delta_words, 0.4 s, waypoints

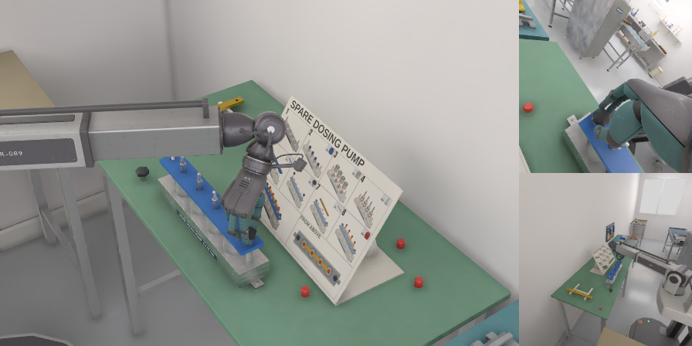R -35 1080 1147, 1 100 0, -55 1 -83, 30, tips 13 24 122, 25 70 123, 6 68 122, -8 28 65, -17 31 57. Base. Camera 1220, -1 63 78, 100 1 0

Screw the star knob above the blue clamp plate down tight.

R right 2 ccw 28 open 11t501493500i500506500m500509500r500500503l500500503 B500500500
